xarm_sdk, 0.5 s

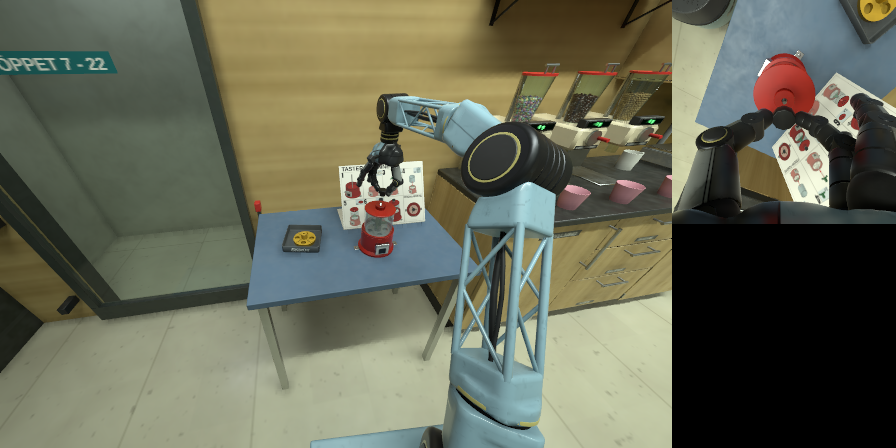R 825 -61 283, 0 0 -100, 81 58 0, 27, tips 0 -26 175, 30 95 176, 0 24 177, -30 94 176. Base. Head -6 35. Camera 28 195 701, 81 -8 -58, -10 -100 0
arm.set_servo_cartesian([825.3, -60.6, 283.4, -179.9, -0.1, 125.6])
arm.set_gripper_position(151)
arm.move_thumb(0.0, -26.4, 175.2)
arm.move_index(30.3, 95.0, 176.4)
arm.move_middle(0.0, 23.9, 177.3)
arm.move_ring(-30.3, 94.5, 176.4)
base.move(0.0, 0.0, 0.0)
head.move(-5.5, 35.5)

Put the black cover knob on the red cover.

arm.set_servo_cartesian([824.6, -58.8, 257.4, -179.9, -0.1, 125.6])
arm.set_gripper_position(69)
arm.move_thumb(0.0, -11.9, 170.3)
arm.move_index(30.3, 94.9, 176.5)
arm.move_middle(0.0, 2.3, 169.5)
arm.move_ring(-30.3, 94.9, 176.0)
base.move(-0.1, 0.0, 0.0)
